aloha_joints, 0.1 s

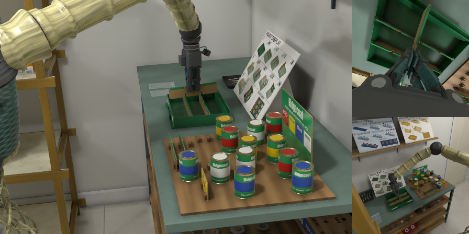R joints 109 4 39 67 -47 -58 64, 901 23 959, 0 -1 -100, -37 -93 1, 2. Torso joints 734. Base. Camera -255 -1405 1574, 55 74 -37, 79 -61 -5
[1.905, 0.065, 0.689, 1.177, -0.826, -1.017, 1.113, 0.02, 0.734, 0.000, 0.000, 0.000]

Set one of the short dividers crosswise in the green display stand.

[1.869, 0.004, 0.685, 1.060, -0.784, -1.048, 1.189, 0.00, 0.733, 0.000, 0.000, 0.000]
